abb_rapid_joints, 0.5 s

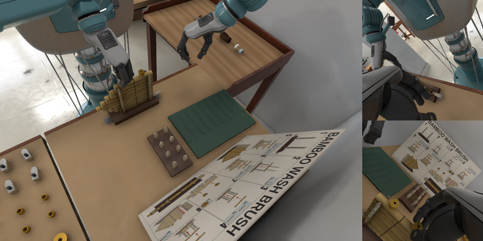R joints 87 19 -100 125 40 -93 105, 395 -19 158, 0 1 -100, 100 5 0, 10, tips 15 34 124, 24 59 125, 6 58 124. L joints 97 46 -103 87 129 -74 -88, 445 199 182, 0 1 -100, 50 86 0, 24, tips 15 -28 124, 24 -66 125, 6 -66 125. Torso joints 339. Base. Camera 802 -163 586, -39 39 -84, 60 80 9
T_ROB_R: MoveAbsJ [87.4,19.2,-100.4,125.0,40.0,-93.2,105.2], vmax, fine, tool0;
T_ROB_R: g_MoveTo 9.8;
T_ROB_R: Set_thumb [15.2,33.9,124.2];
T_ROB_R: Set_index [24.4,59.2,125.0];
T_ROB_R: Set_middle [5.7,58.2,124.3];
T_ROB_L: MoveAbsJ [96.6,45.9,-102.6,87.1,128.9,-74.2,-88.4], vmax, fine, tool0;
T_ROB_L: g_MoveTo 23.6;
T_ROB_L: Set_thumb [15.0,-27.8,124.0];
T_ROB_L: Set_index [24.1,-66.5,125.0];
T_ROB_L: Set_middle [6.1,-66.3,125.0];
Set_torso [338.8];
Set_base [0.0,0.0,0.0];

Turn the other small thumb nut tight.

T_ROB_R: MoveAbsJ [88.5,8.3,-100.7,115.7,51.0,-108.5,130.9], vmax, fine, tool0;
T_ROB_R: g_MoveTo 0.0;
T_ROB_R: Set_thumb [18.3,43.0,121.8];
T_ROB_R: Set_index [23.2,54.0,123.4];
T_ROB_R: Set_middle [6.5,56.5,123.5];
T_ROB_L: MoveAbsJ [96.6,46.0,-102.6,87.0,129.0,-74.2,-88.5], vmax, fine, tool0;
T_ROB_L: g_MoveTo 23.8;
T_ROB_L: Set_thumb [15.3,-28.1,124.0];
T_ROB_L: Set_index [24.1,-65.7,125.0];
T_ROB_L: Set_middle [6.0,-66.0,124.9];
Set_base [-0.1,0.0,0.0];
